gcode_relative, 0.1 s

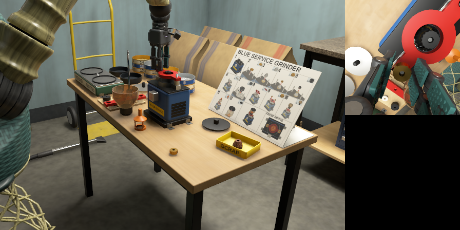R 751 -34 218, 0 -1 -100, -97 -26 0, 33. Base. Camera -153 -1059 611, 63 66 -41, 73 -68 2

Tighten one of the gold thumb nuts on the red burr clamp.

G91 G1 X0.1 Y0.1 Z0.9 A0.0 B0.1 C12.0 S33.4
